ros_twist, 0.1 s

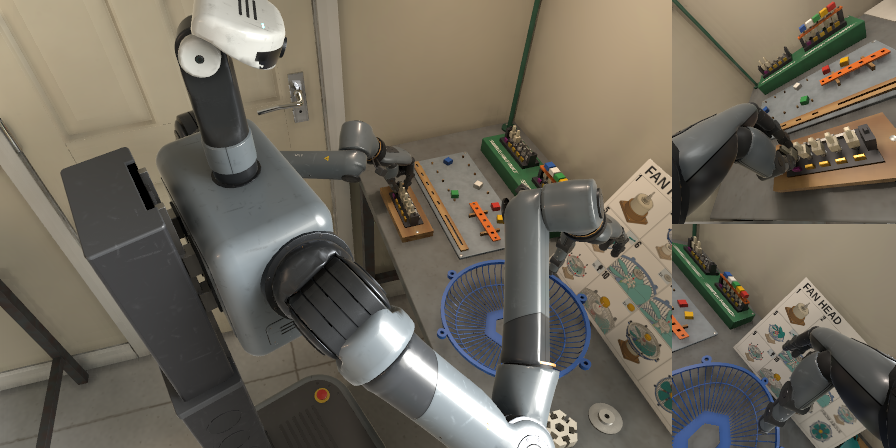R 560 -233 193, 0 0 -100, 100 0 0, 96, tips 17 -13 122, 29 106 123, 6 107 125, -18 107 121. L 504 231 50, 6 -2 -100, -100 -4 -6, 1, tips 17 -34 123, 24 -58 125, 6 -44 67, -13 -41 60. Base. Camera -68 -530 897, 31 62 -72, 86 -51 -7

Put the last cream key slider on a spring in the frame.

right_twist: {linear: {x: 0.000, y: 0.000, z: 0.000}, angular: {x: 0.00, y: 0.00, z: 0.00}}
right_gripper: {position: 0.096}
right_thumb: {thumb_x: 0.000, thumb_y: 0.000, thumb_z: 0.000}
right_index: {index_x: 0.000, index_y: 0.000, index_z: 0.000}
right_middle: {middle_x: 0.000, middle_y: 0.000, middle_z: 0.000}
right_ring: {ring_x: 0.000, ring_y: 0.000, ring_z: 0.000}
left_twist: {linear: {x: 0.000, y: 0.000, z: 0.000}, angular: {x: 0.00, y: 0.00, z: 0.00}}
left_gripper: {position: 0.000}
left_thumb: {thumb_x: 0.000, thumb_y: 0.000, thumb_z: 0.000}
left_index: {index_x: 0.000, index_y: 0.000, index_z: 0.000}
left_middle: {middle_x: 0.000, middle_y: 0.000, middle_z: 0.000}
left_ring: {ring_x: 0.000, ring_y: 0.000, ring_z: 0.000}
cmd_vel: {linear: {x: 0.000, y: 0.000}, angular: {z: 0.00}}
